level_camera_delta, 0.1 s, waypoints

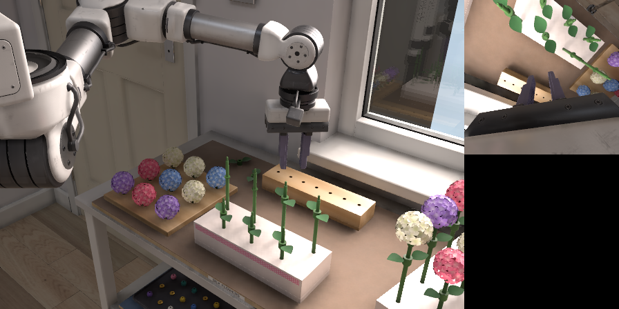R 117 463 812, -1 100 0, -100 -1 -5, 27. Base. Camera 1408, 0 48 88, 100 0 0

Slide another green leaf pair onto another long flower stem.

R470552609500531501500
